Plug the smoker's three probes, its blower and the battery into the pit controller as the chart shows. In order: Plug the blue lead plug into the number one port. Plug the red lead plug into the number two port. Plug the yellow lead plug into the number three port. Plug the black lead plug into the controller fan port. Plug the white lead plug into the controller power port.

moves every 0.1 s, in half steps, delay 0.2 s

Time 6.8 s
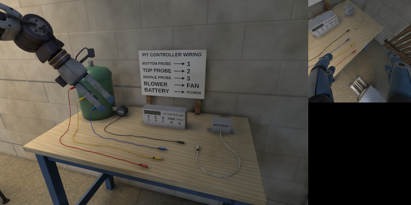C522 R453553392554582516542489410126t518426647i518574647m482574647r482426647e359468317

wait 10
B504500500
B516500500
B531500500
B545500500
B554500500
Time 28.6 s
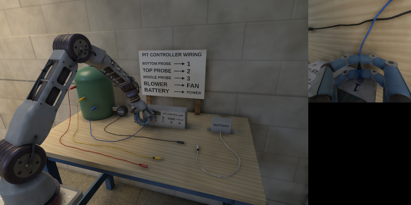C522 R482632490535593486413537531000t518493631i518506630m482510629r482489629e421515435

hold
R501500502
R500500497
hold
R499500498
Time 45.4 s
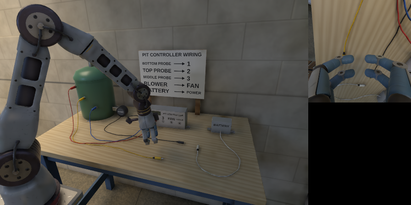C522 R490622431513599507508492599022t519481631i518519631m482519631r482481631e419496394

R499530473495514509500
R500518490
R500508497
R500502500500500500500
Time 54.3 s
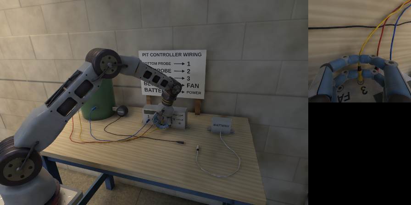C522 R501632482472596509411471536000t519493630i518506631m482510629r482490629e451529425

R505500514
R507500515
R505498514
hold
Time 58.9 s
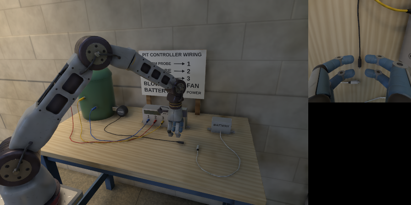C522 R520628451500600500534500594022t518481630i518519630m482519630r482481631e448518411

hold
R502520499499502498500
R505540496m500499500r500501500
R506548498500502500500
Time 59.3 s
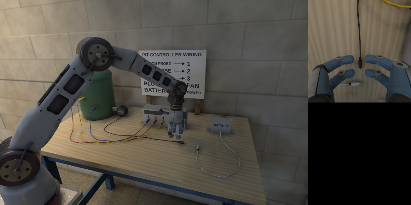C522 R520629451500600500535500594022t518481630i518519630m482519630r482481631e449518411

R503544498500502500500
R502534499
R500522500
R501510502
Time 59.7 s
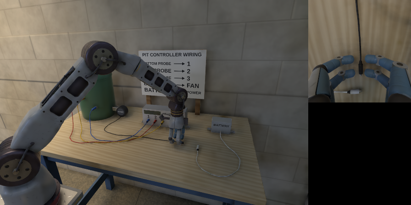C522 R521638450500600500537500593022t518481630i518519630m482519630r482482631e452522412

hold
Rt500501500i500499500m500499500r500501500
R500502500t500505500i500496500m500495500r500505500
hold
Ri500496500
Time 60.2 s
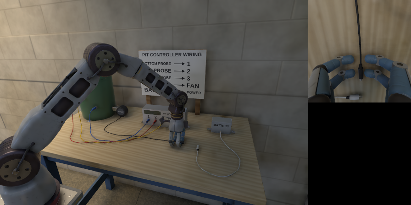C522 R521641450500600500537500593021t518481630i518519630m482518630r482482630e453523413

Rt500503501i500496501m500496501r500505501
Ri500496501m500496501
Rt500503500i500496500m500495500r500505500
Rt500504500i500495500m500501500r500499500
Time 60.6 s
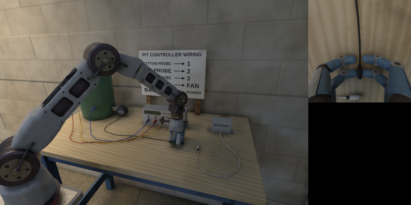C522 R521641450500600500537500593012t518486630i518514630m482513630r482487630e453523413

Rt500504500i500495500
Rt500504500i500495500
Rt500504500i500495500
Rt500504500i500495500
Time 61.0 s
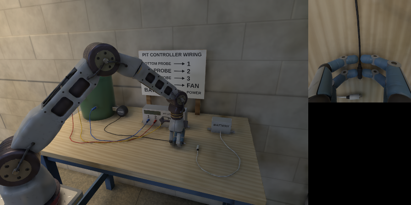C522 R521641450500600500537500593002t518491630i518509630m482513631r482487631e453523413

Ri500495500
Rt500502498i500495497m500495498r500505498
Rt500509493i500485490m500485491r500515491
Rt500515488i500477482m500477484r500523484
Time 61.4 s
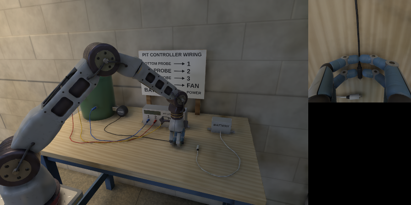C522 R521640450500600500537500593000t518493631i518507631m482514631r482487631e453523413

Rt500517487i500475480m500476483r500524483
hold
hold
R501486502
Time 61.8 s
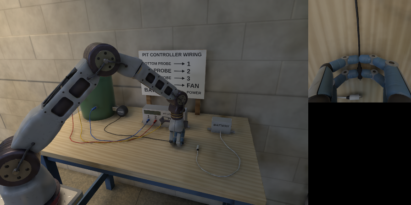C522 R521641450500600500537500593000t518493630i518506630m482510629r482489629e453523413

R498472504502496496500
R493460508508476484500
R489462511512456473500
R485468514513446462500
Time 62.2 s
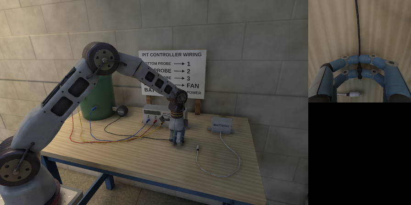C522 R521638451501600500536499593000t518493630i518506630m482510629r482489629e452522412

R484478515513442455500
R482482519507438457500
R480488523498436461500
R479492529490432475500
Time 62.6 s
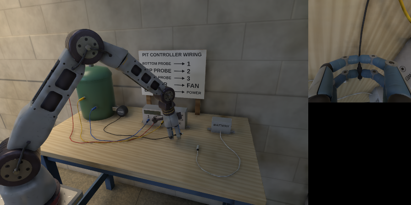C522 R519631454524596514498486599000t518493630i518506630m482510629r482489629e441511408

R481494530481432489500
R485498532476434511500
R486502534476436531500
R490504533479440544500
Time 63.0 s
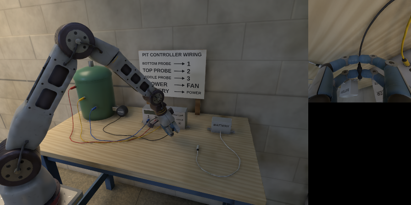C522 R515629460533592523449497586000t518493630i518506630m482510629r482489629e436507408

R493504533482446549500
R497508535487450548500
R499510534492454545500
R501510530496466531500
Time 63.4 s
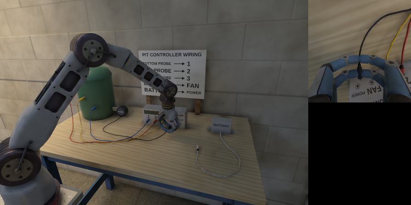C522 R512630467497599515419489557000t518493630i518506630m482510629r482489629e446517414

R502508526499482516500
R502506516501492504500
R502504506
hold
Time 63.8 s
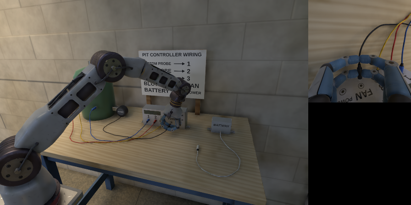C522 R511631473472596508411471536000t518493630i518506630m482510629r482489629e456532421

hold
R501500502
R501500504
R502502506
R503502508500498500500
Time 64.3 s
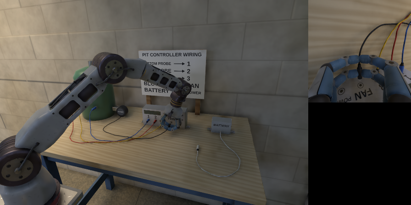C522 R511632474472596508411471535000t518493630i518506630m482510629r482489629e456533422

R503500510
R504500512
R504500512
R505500509
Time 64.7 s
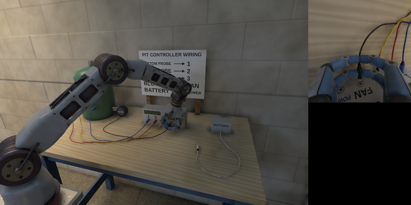C522 R512632476472596508411471534000t518493630i518506630m482510629r482489629e457534423

R503500510
R503500510
R503500510
R504500512
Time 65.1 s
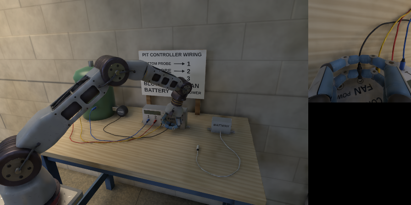C522 R513632478472596508411471534000t518493630i518506630m482510629r482489629e458536424

R505500514
R507500515
R505500516
R504500515
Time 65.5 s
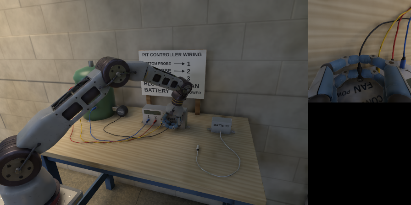C522 R513632479472596507411471534000t518493630i518506630m482511629r482490629e458538425

hold
hold
R501500502
R499500496
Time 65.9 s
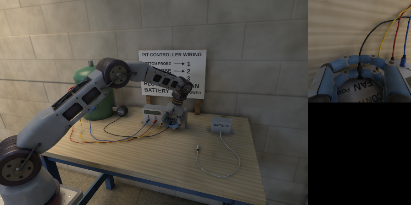C522 R514632481472596508411471534000t518493630i518506630m482511629r482490629e458539426

R499500496
hold
hold
R499500498t500514489i500478483m500479486r500521486
Rt500505494i500490492m500490493r500511493
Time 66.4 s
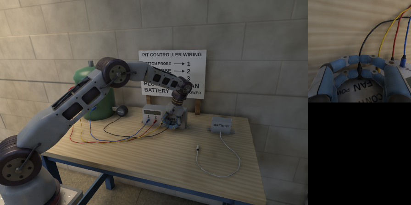C522 R513632480472596508411471534000t518493630i518506630m482510629r482489629e458538425

Rt500493499i500506499m500503500r500498500
Rt500489500i500512500m500508501r500493501
R500500500t500489501i500514501m500508501r500492501
R500500500t500494501i500509501m500507501r500492501
Ri500503501m500502501r500497501
R500498500
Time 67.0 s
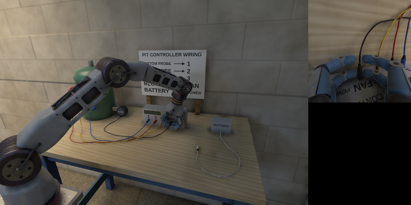C522 R514632480472596508411471534016t518483630i518515630m482516630r482484630e458538425

R505486496t500499500i500501500m500500501
R509472488502500496500
R516462472507500479500
R520458457512500460500m500500499
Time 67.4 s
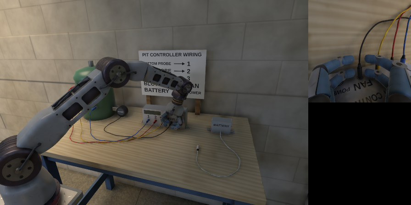C522 R514631480472596508411471534021t518481630i518518631m482519631r482481631e458538425

R521464448516500442500
R523476444517502434500
R528482435514502433500
R536486422509500440500
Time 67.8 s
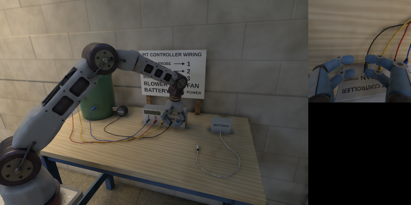C522 R519623472498599515406493533023t518481630i518519630m482519630r482481631e448521416

R547490410499498466500
R556498403486496495500
R562506404476496521500
R561514409472496539500
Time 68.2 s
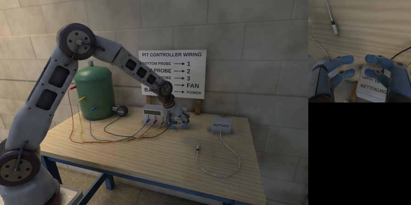C522 R527620456535591521410527533023t518481630i518520630m482519630r482481631e438508405

R556524419474496545500
R547532433479496542500
R530534457487498525500
R516532478493500511500
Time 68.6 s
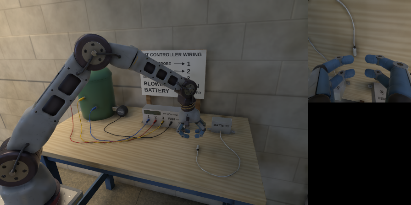C522 R539623436512599506404510526023t518481630i518520630m482519630r482481631e452518402

R504518492
hold
R500500500
hold
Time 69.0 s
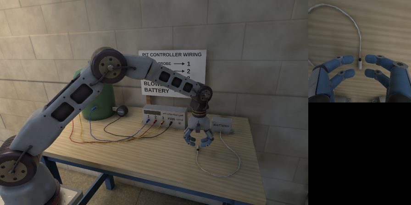C522 R542629430500600500403500525023t518481630i518520630m482519630r482481631e461527402

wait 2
R500520503t500501500i500499500
R501540504500502500500
R501550504
R502546503500502500500
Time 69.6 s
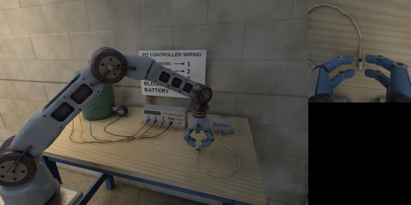C522 R543630430500600500403500525022t518481630i518519630m482519630r482481631e462527402

R501534502
R500522500
R500508500
R500504500
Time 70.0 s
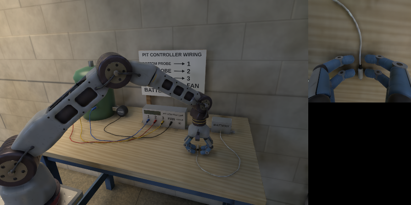C522 R543640431500600500404500527021t518482630i518519630m482519630r482481631e465531403

Rt500501500i500499500m500499500r500502500
Rt500504500i500495500m500496500r500505500
hold
Rt500504500m500496500r500505500
Rt500503500i500496500m500496500r500505500
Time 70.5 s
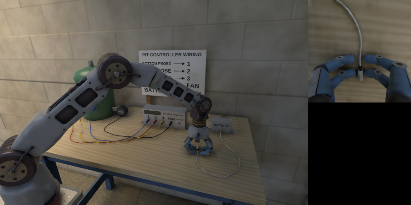C522 R543641431500600500404500527019t518483630i518518630m482518630r482483630e465532403

Rt500503500i500496500m500496500r500505500
Rt500503500i500496500m500496500r500505500
Rt500503500i500496500m500501500r500499500
Rt500504500i500496500m500501500
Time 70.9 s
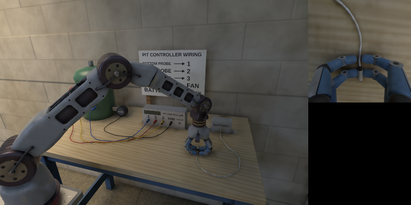C522 R543641431500600500404500527009t518487630i518512630m482514630r482488630e465532403

Ri500496500
Rt500504500i500496500
Rt500504500i500496500
Ri500495500
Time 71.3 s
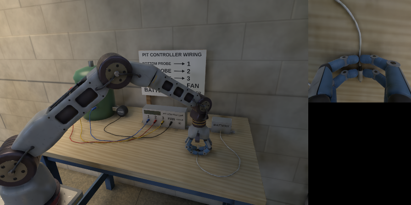C522 R543641431500600500404500527000t518492630i518508630m482514630r482488630e465532403

Rt500504500
Rt500503498i500494497m500494498r500505498
Rt500510492i500485489m500485491r500515491
Rt500515487i500476481m500477484r500523484
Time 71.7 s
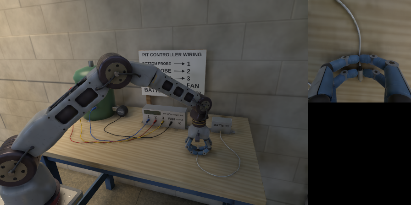C522 R543640431500600499404500527000t518493631i518507631m482514630r482487630e465532403

Rt501517487i500475480m500477484r500523484
hold
hold
R497486502t500516487
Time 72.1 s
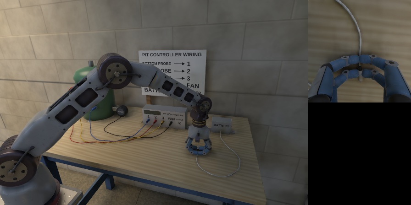C522 R543641431500600499404500527000t518493631i518506630m482511629r482490629e465532403

R495470506502502496500
R486454518512502476500r500523484
R472452532520502457500
R454456548527504446500
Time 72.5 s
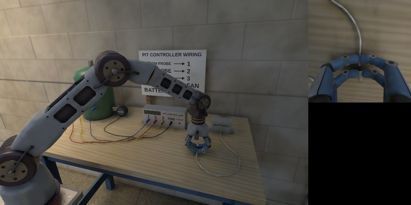C522 R542637432503600501404503527000t519494631i518506630m482511629r482490629e463530403

R445472563527504454500
R441484574517502489500t500517487
R446496580505500529500
R460504576496500556500
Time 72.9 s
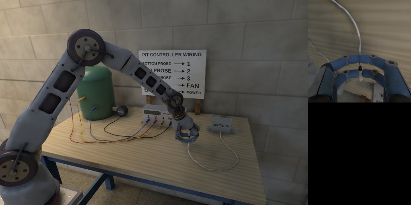C522 R533629444535592517410528532000t519494631i518506630m482511629r482491629e446512402

R472506568491498570500i500475480
R481512563488498570500m500477484
R487514561489498561500
R494514551492498539500
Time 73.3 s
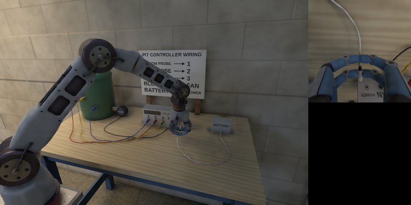C522 R524630459496599514406492532000t519494631i518506631m482511629r482491629e451520410

R498510537496498518500
R500504520
R502502509
R501500502501500502500
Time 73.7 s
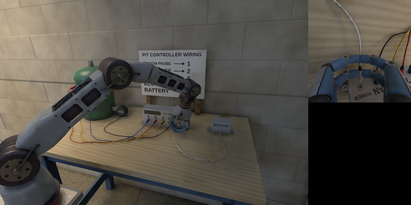C522 R522632469473596509410472532000t519494631i518506631m482511629r482490629e462537419

hold
hold
hold
hold
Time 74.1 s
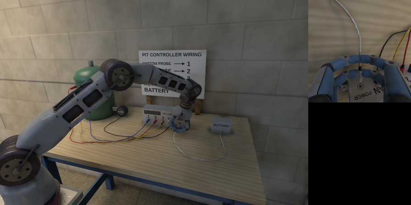C522 R523632469472596509410471532000t519494631i518506631m482511629r482490629e463539419

R502500503
R503502508
R503502510498500501500
R503502510
R505502509
R505502509
